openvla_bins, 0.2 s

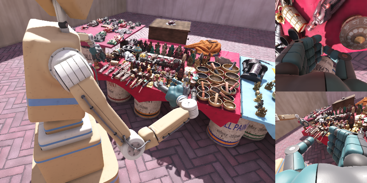R 180 -34 1021, -26 -44 86, 91 20 38, 49, tips 0 -39 180, 43 36 183, 14 36 183, -14 36 183, -43 36 183. L -387 -340 1745, 25 59 77, -80 58 -18, 2, tips 0 19 179, 43 -8 183, 14 -8 183, -14 -8 183, -43 -8 183. Camera 1207, 4 -82 -57

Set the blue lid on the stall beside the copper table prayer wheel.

128 128 128 128 128 128 81 128 128 128 128 128 128 128 128 128 128 128 128 128 128 128 127 132 130 128 128 128 0 128 128 128 128 128 128 128 128 128 128 128 128 128 128 128
